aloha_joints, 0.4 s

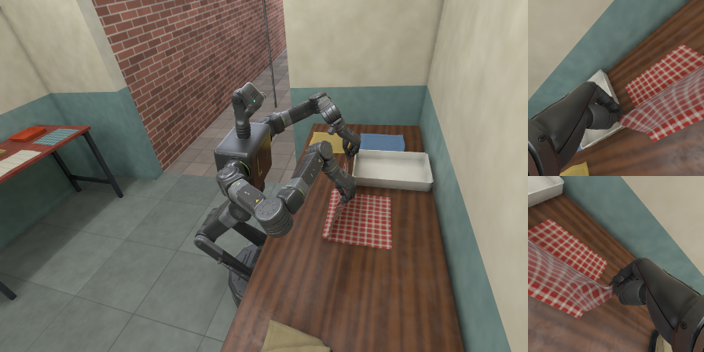R joints 105 43 -80 116 74 -94 70, 458 -145 238, -10 -4 -99, 99 0 -10, 0, tips 16 56 118, 22 59 127, 3 49 122, -12 50 122, -28 51 109. L joints 105 43 -80 116 75 -94 70, 459 141 245, -10 3 -99, -99 0 10, 0, tips 14 -45 124, 22 -51 126, 4 -50 127, -13 -47 122, -27 -49 110. Torso joints 253. Base. Camera 523 -1017 986, -32 75 -58, 94 30 -13
[1.840, 0.744, -1.397, 2.020, 1.303, -1.645, 1.223, 0.00, 0.014, -0.045, 0.124, 0.022, -0.051, 0.126, 0.004, -0.050, 0.127, -0.013, -0.047, 0.122, -0.027, -0.049, 0.110, 1.824, 0.756, -1.398, 2.033, 1.288, -1.645, 1.226, 0.00, 0.016, 0.056, 0.118, 0.022, 0.059, 0.127, 0.003, 0.049, 0.122, -0.012, 0.050, 0.122, -0.028, 0.051, 0.109, 0.253, 0.000, 0.000, 0.000]

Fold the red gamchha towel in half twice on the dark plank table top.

[1.801, 0.732, -1.418, 1.969, 1.253, -1.603, 1.190, 0.00, 0.019, -0.078, 0.105, 0.018, -0.029, 0.115, 0.005, -0.039, 0.120, -0.013, -0.047, 0.122, -0.028, -0.050, 0.110, 1.786, 0.740, -1.419, 1.978, 1.239, -1.603, 1.193, 0.00, 0.019, 0.071, 0.108, 0.020, 0.036, 0.116, 0.004, 0.046, 0.121, -0.012, 0.050, 0.122, -0.028, 0.052, 0.109, 0.253, 0.000, 0.000, 0.000]
